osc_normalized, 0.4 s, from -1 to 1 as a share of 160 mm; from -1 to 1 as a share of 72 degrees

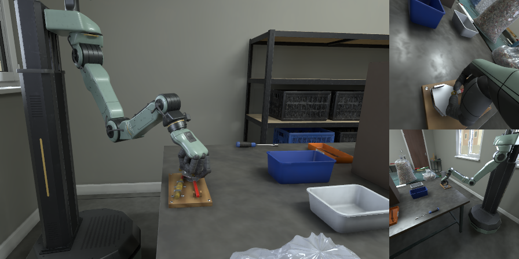R 481 -531 30, -7 8 -99, 61 -78 -11, 6, tips 22 38 128, 24 72 130, 8 54 76, -13 52 68. Base. Camera 316 -1266 361, 22 95 -22, 97 -22 1

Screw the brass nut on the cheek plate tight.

[0.016, -0.004, -0.001, 0.030, -0.042, 0.488, 0.91, 0.000, 0.007, 0.000, 0.000, 0.000, 0.000, 0.000, 0.000, 0.000, 0.000, 0.000, 0.000, 0.000, 0.000, 0.000]
